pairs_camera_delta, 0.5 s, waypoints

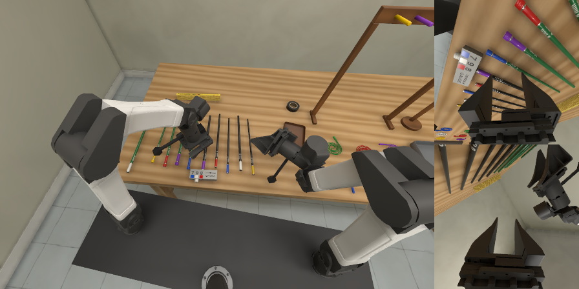R 142 -13 657, -70 -58 42, -59 14 -79, 36. L -113 30 723, 11 40 91, -58 -72 38, 60. Camera 1492, 0 -53 -85

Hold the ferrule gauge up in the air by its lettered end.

R: position x=+0 y=+0 z=+0 rotation rx=+0.1 ry=+0.1 rz=+0.0 | L: position x=+66 y=+47 z=-36 rotation rx=-4.6 ry=+12.2 rz=+27.6
